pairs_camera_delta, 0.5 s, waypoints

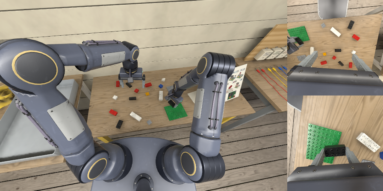R 234 61 875, 0 55 84, -56 -69 45, 62. L -63 -59 633, 0 55 83, -100 -2 1, 110. Base. Camera 835, 0 -55 -83

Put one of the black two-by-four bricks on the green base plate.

R: position x=-31 y=+52 z=-3 rotation rx=-0.5 ry=+10.8 rz=+16.2 grip=-10 | L: position x=+0 y=+0 z=+0 rotation rx=+0.1 ry=+0.0 rz=+0.0 | base forward=+0 left=+0 turn_left=+0.0
